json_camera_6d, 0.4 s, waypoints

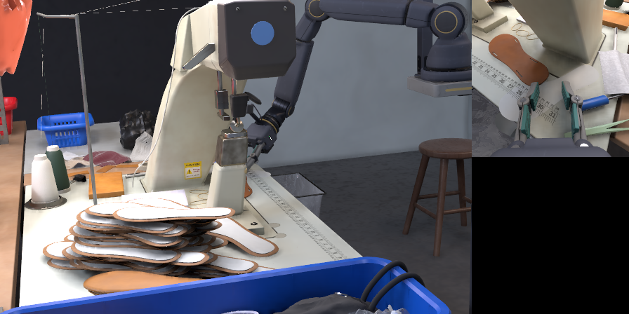R 5 22 2052, -55 70 -45, -73 -13 67, 42. Camera 1297, -5 -97 -24
{"arm": {"position": [0.005, 0.022, 2.052], "rotation": [-0.413, -0.698, -0.585, -0.728, -0.133, 0.673], "gripper": 0.042}}

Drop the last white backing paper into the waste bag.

{"arm": {"position": [0.015, 0.024, 2.060], "rotation": [-0.412, -0.697, -0.587, -0.728, -0.135, 0.672], "gripper": 0.042}}
